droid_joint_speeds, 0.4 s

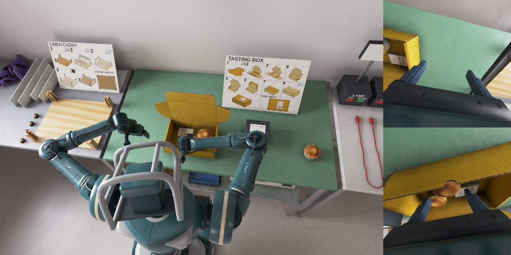R joints 89 18 -101 116 -126 86 -78, 435 -13 72, 51 0 -86, 0 100 0, 81. L joints 100 67 -93 127 87 -86 60, 398 258 147, 21 -1 -98, 0 100 0, 97. Torso joints 355. Base. Camera -115 -219 1220, 48 17 -86, 18 -98 -9

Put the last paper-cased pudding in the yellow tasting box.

[0.30, 0.41, 0.31, 0.29, 0.51, 0.18, -0.20, 0.26, 0.00, 0.00, 0.00, 0.00, 0.00, 0.00, 0.00, 0.12, 0.000, 0.000, 0.000, 0.000]
